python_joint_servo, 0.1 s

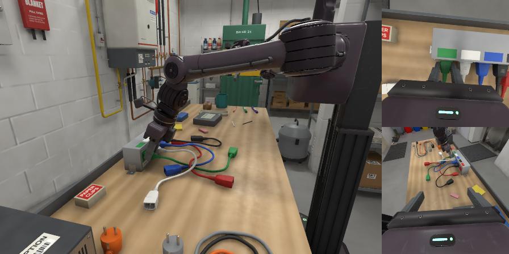R joints 49 57 -31 125 -65 18 -107, 427 -48 247, 11 85 -52, 99 -14 -1, 110. L joints 93 75 -101 90 -59 -7 -72, 558 454 53, 40 2 -92, 6 -100 0, 26. Torso joints 698. Camera 244 988 348, 30 -90 -32, -95 -32 0
right.servo_j([0.856, 0.997, -0.548, 2.176, -1.132, 0.310, -1.875])
right.gripper.move(0.110)
left.servo_j([1.616, 1.307, -1.767, 1.576, -1.028, -0.120, -1.264])
left.gripper.move(0.026)
torso.move(0.698)

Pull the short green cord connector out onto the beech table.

right.servo_j([0.855, 0.998, -0.547, 2.178, -1.131, 0.311, -1.875])
left.servo_j([1.616, 1.314, -1.766, 1.585, -1.028, -0.123, -1.262])
left.gripper.move(0.000)
